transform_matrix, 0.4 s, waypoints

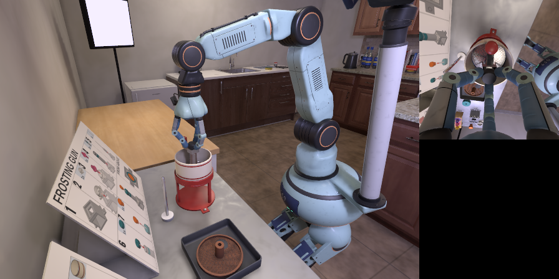R 436 72 209, 0 -1 -100, -100 2 0, 24, tips 0 -20 147, 17 10 147, -18 10 147. Base. Camera 492 681 498, -16 -89 -42, -98 18 -2
matrix: -0.016 -1.000 0.003 0.436 -1.000 0.016 -0.009 0.072 0.009 -0.003 -1.000 0.209; gripper: 0.024; thumb: 0.000 -0.020 0.147; index: 0.017 0.010 0.147; middle: -0.018 0.010 0.147
base: 0.000 0.000 0.000

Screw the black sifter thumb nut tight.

matrix: -0.215 -0.977 0.001 0.437 -0.977 0.215 -0.010 0.072 0.009 -0.003 -1.000 0.208; gripper: 0.007; thumb: 0.000 -0.010 0.142; index: 0.005 0.003 0.140; middle: -0.006 0.004 0.141
